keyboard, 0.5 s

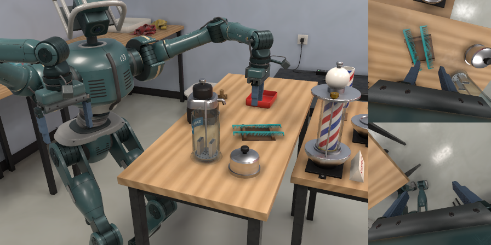R -320 415 847, 0 100 0, -72 0 -69, 110. L 235 492 1188, -3 100 -3, -46 -4 -89, 47. Base. Camera 644, -2 43 90, 100 4 0

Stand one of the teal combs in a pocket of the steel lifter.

L> d79 f63 w49 i3 q20 j4
